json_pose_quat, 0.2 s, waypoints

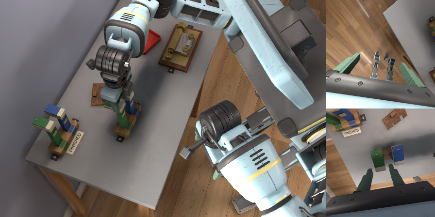R 582 -148 187, 0 0 -100, -65 -76 0, 44. L 413 128 238, 0 0 -100, 0 -100 0, 110. Base. Camera 670 418 1127, -19 -46 -87, -94 35 2
{"right": {"position": [0.582, -0.148, 0.187], "rotation": [0.001, -0.937, 0.349, 0.002], "gripper": 0.044}, "left": {"position": [0.413, 0.128, 0.238], "rotation": [0.000, 1.000, 0.000, 0.000], "gripper": 0.110}, "base": [0.000, 0.000, 0.000]}

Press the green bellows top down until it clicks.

{"right": {"position": [0.583, -0.148, 0.173]}}
